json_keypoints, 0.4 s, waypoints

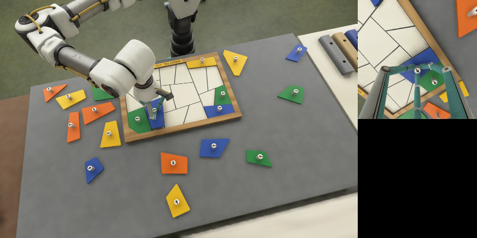R 485 -336 44, 0 0 -100, 19 -98 0, 10, tips 0 -11 199, 11 6 199, -9 5 198. Base. Camera 814 -352 700, -36 12 -92, 41 91 -4
{"arm": {"points": [485.1, -336.1, 164.0, 482.6, -321.4, 44.0, 488.3, -350.7, 44.0], "thumb": [0.0, -11.5, 198.8], "index": [10.6, 5.7, 199.0], "middle": [-9.2, 4.9, 198.5]}, "base": [0.0, 0.0, 0.000]}

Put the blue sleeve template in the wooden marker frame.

{"arm": {"points": [486.2, -334.6, 151.2, 485.2, -324.5, 31.2, 489.4, -344.1, 31.2], "thumb": [0.0, -6.6, 197.2], "index": [3.7, 1.2, 196.2], "middle": [-3.4, 1.6, 196.1]}}
